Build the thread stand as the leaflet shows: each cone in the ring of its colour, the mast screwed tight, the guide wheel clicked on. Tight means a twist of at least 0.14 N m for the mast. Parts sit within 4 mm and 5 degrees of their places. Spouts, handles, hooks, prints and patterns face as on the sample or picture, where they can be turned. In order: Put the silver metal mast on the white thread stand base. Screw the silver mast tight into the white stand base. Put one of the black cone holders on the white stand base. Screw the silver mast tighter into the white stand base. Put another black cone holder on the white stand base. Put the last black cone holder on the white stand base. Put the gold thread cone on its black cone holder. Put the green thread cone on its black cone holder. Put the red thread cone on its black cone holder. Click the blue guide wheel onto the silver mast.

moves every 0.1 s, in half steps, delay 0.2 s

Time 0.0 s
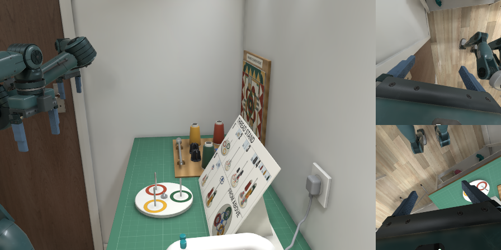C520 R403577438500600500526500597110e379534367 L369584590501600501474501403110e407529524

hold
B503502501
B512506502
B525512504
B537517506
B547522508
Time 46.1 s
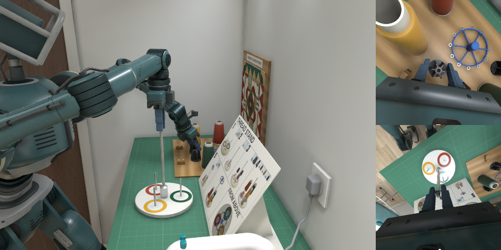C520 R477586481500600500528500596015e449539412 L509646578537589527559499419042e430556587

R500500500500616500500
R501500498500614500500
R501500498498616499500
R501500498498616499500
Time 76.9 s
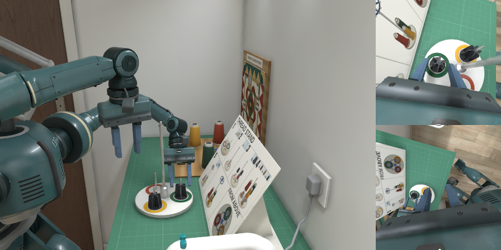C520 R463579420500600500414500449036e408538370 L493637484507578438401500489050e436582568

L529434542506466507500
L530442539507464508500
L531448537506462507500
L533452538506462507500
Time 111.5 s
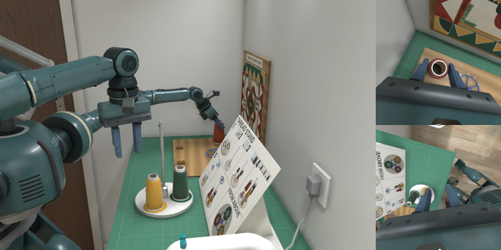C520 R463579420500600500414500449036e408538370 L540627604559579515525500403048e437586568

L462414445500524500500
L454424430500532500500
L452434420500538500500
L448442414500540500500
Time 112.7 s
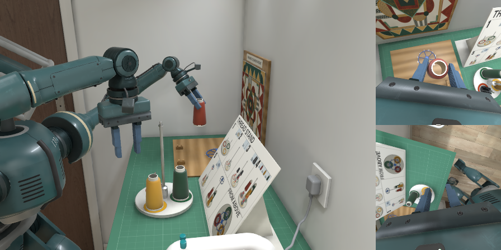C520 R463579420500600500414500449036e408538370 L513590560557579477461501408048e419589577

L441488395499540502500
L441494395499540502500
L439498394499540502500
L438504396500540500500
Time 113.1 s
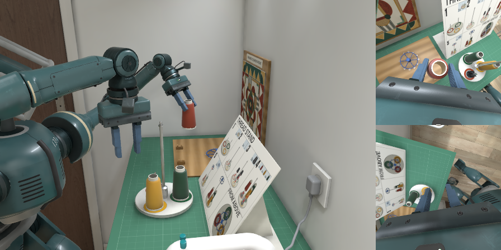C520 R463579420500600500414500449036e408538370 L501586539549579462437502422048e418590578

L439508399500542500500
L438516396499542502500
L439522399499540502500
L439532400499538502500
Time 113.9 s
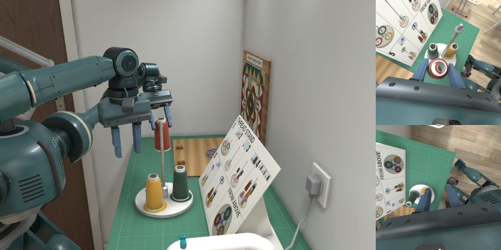C520 R463579420500600500414500449036e408538370 L476592497522579443406502466048e419585577

L486538482
L496522494
L499514497
hold
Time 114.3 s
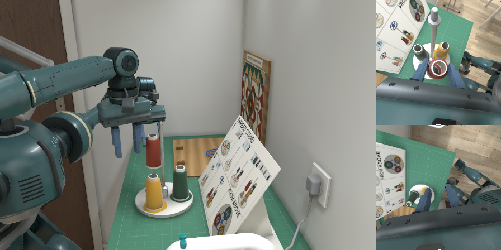C520 R463579420500600500414500449036e408538370 L470603489517580442403502474048e420587577

L500504500
hold
hold
hold
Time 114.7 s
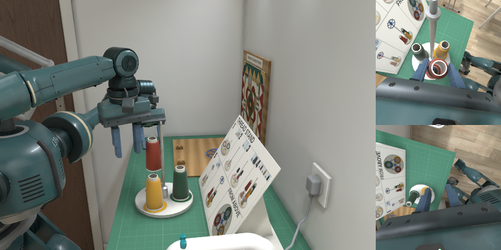C520 R463579420500600500414500449036e408538370 L470605488517580442403501474048e419588577

L501508503498502499500
L503518504497502501500
L503526504497500501500
L501532503
L499544502
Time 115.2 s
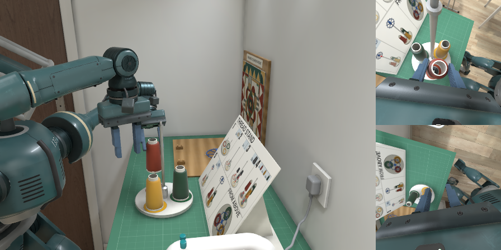C520 R463579420500600500414500449036e408538370 L470607489516579441403501475048e419590578

L500554500
L500564500
L500564500
L498552499
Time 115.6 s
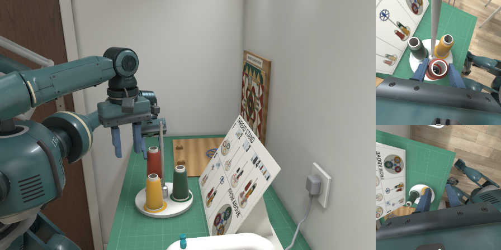C520 R463579420500600500414500449036e408538370 L470616489517579441403501474048e418596578

L500534500
L499516502
hold
hold
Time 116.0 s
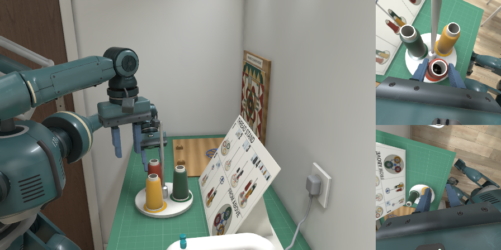C520 R463579420500600500414500449036e408538370 L471627489517579441403501474048e416601579

hold
L500502500499500502512
hold
hold
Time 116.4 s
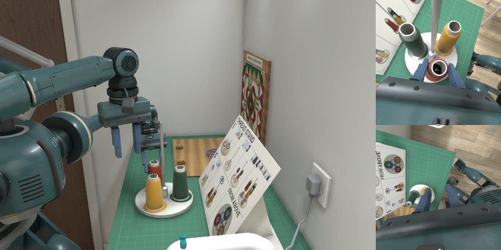C520 R463579420500600500414500449036e408538370 L471627489517579441403501474048e416602579

hold
L498494504
L498486510
L498470523
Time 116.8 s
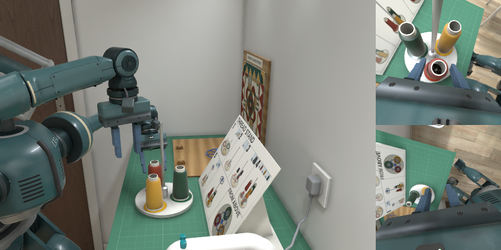C520 R463579420500600500414500449036e408538370 L470628489516579440403500474060e416602579

L500456542e485520504
L509448562504494502500
L525452578506484505500
L541460588508476506480
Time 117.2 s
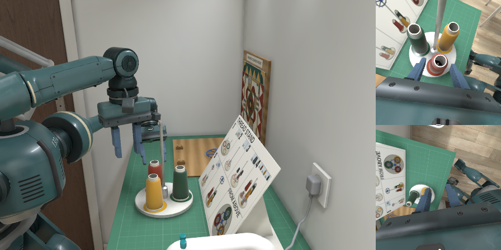C520 R463579420500600500414500449036e408538370 L470620496516578440403500474060e414605579

L551468593509470509500
L558476593511466510500
L563482592511466510500
L567488591511466510500
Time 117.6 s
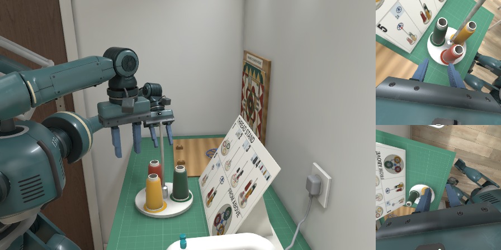C520 R463579420500600500414500449036e408538370 L479612514522582448410497457043e413606580

L569492588513464510500
L571498589513464510500
L574504588513464510500
L575510586511466510500
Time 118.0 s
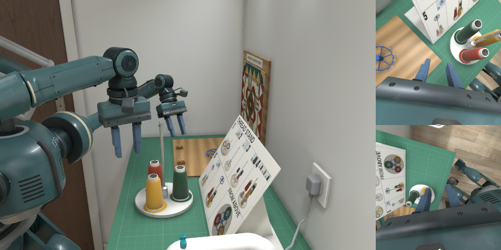C520 R463579420500600500414500449036e408538370 L492610532527588460423495436040e416599579

L575514584513464510500
L574522581514464509500e537450478
L575530580514466509500e544456472
L572540576511466510500
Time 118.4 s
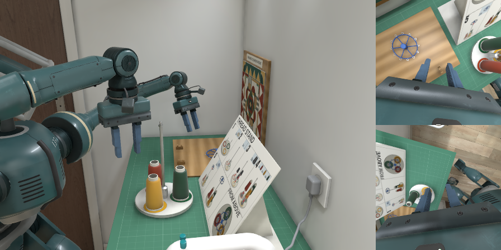C520 R463579420500600500414500449036e408538370 L507612550527593474441495419040e421588577

L572546572511466510500
L568554563510472507500
L559560548509480504500
L542558533506488501500
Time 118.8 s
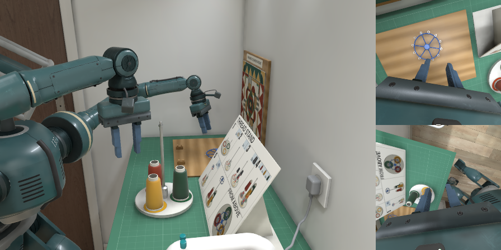C520 R463579420500600500414500449036e408538370 L522620565525596487462497407040e432579570

L525544516
L513528506
L506514501
L503508499500498500500
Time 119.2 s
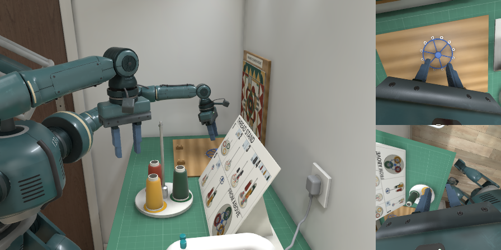C520 R463579420500600500414500449036e408538370 L529630571525597492469500405040e441580563

hold
hold
hold
L503508499500502500500
L505518498500504500500
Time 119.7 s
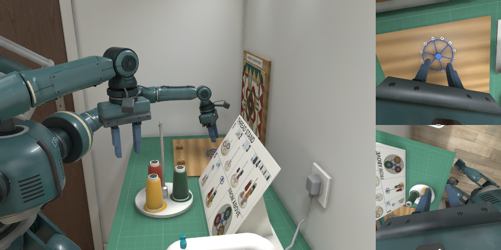C520 R463579420500600500414500449036e408538370 L530632571525597492470500405040e442580563

L511536496500504500500
L513548495500504500500e519508487
L513552495e521504483
L511546496500502500500e518506486
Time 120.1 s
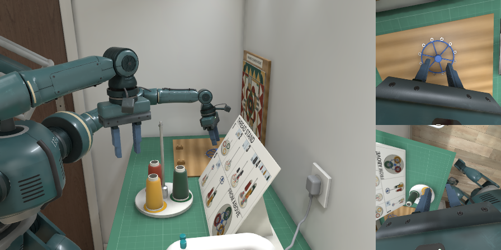C520 R463579420500600500414500449036e408538370 L531637570525597491468500405040e443581562

L508536497
L505526498500500500472
L504514500
L503506499
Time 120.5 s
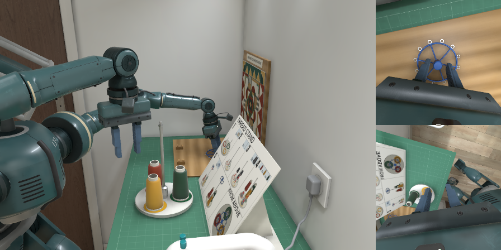C520 R463579420500600500414500449036e408538370 L534646569524597491466500406040e447583559

hold
hold
L500500500
hold
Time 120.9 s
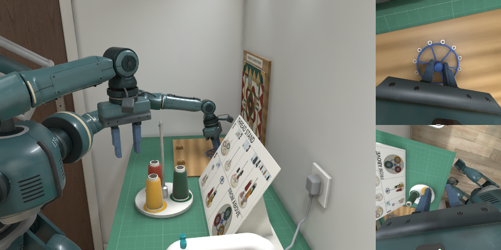C520 R463579420500600500414500449036e408538370 L534647569525597491467500406021e448584559

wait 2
L500488500
L498472499
L494444490
L487424481
L477412465
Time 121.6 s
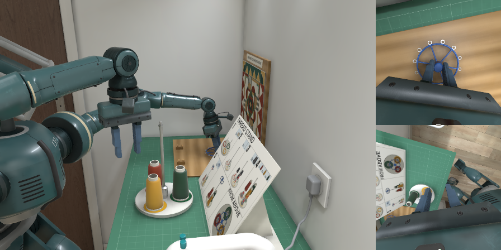C520 R463579420500600500414500449036e408538370 L534643569525597491467500406021e447583559

L468412452500502500500
L462414440500510500500
L459418437499520502500
L459420432499530502500
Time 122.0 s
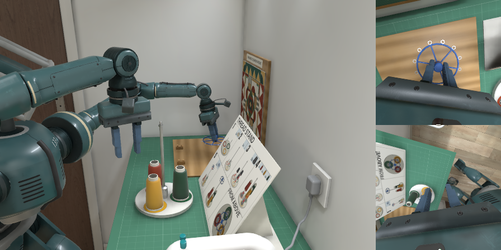C520 R463579420500600500414500449036e408538370 L529625561525596491465500406021e441575562

L458422429500536500500
L456424429500538500500
L456426429499536502500
L457428427499536502500
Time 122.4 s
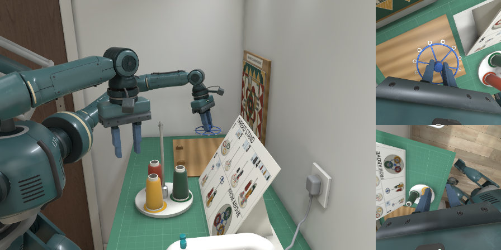C520 R463579420500600500414500449036e408538370 L520609546523596486446501416021e434569564

L455428426499538502500
L453430425500536500500
L454432423500534500500
L454434423499524502500
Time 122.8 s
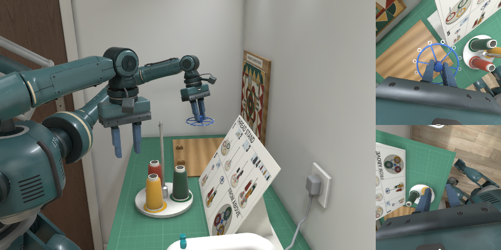C520 R463579420500600500414500449036e408538370 L510594531517597481425500433021e432564562

L453436421499514502500
L452438420
L452442420
L451446417
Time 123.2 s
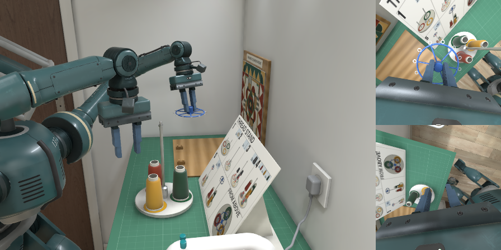C520 R463579420500600500414500449036e408538370 L501580515514597479416500445021e431557558

L451452417
L448460414
L446468413
L447486415
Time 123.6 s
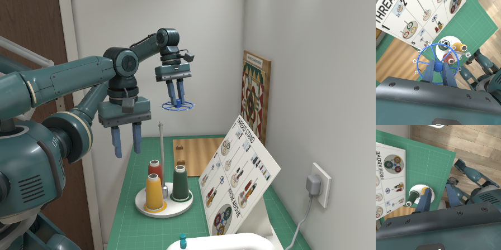C520 R463579420500600500414500449036e408538370 L490569498514597479416500445021e429548552

L453504427e497484483
L468516452498500499500e506500496
L483522474e511510505
L495518491e508510506
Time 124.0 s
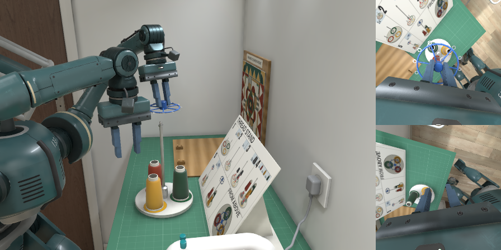C520 R463579420500600500414500449036e408538370 L479567481514597479416500445021e427542547

L499512497
L500506500
L500504500
hold
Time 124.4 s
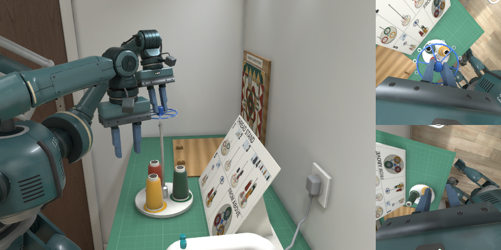C520 R463579420500600500414500449036e408538370 L478570479514597478416500445021e428544547

hold
hold
L502510501503500499500
L502518501
L500524500
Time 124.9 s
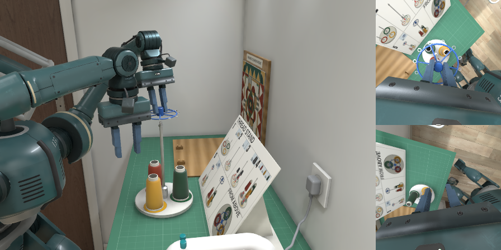C520 R463579420500600500414500449036e408538370 L478571479514597478416500445021e428544548

L500524500502500501500
L500524500
L501522498
L500518500
